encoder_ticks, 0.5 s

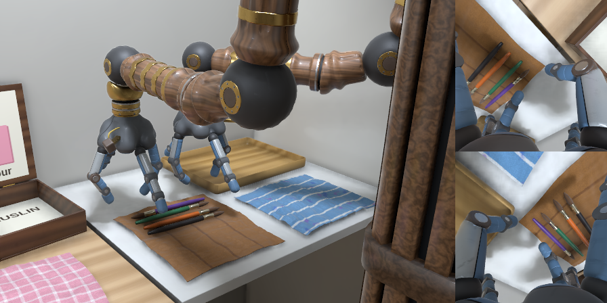R joints -18 9 -13 82 2 -91 -57, 544 15 70, 0 0 -100, 4 100 0, 64, tips 0 -48 179, 144 0 159, 0 36 179, -145 0 159. L joints -60 3 59 91 -3 -93 -91, 552 202 70, 0 0 -100, 4 100 0, 64, tips 0 48 179, 145 0 158, 0 -35 179, -146 0 157. Torso joints 623. Camera -353 691 516, 72 -62 -32, -64 -77 3
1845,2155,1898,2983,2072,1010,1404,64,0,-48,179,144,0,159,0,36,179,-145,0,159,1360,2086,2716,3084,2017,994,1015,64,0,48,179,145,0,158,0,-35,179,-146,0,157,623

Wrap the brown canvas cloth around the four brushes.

1839,2168,1895,2958,2075,1024,1412,28,0,-26,175,143,0,160,0,15,172,-144,0,160,1364,2099,2714,3067,2006,1005,1014,36,0,32,177,143,0,159,0,-21,175,-144,0,158,623
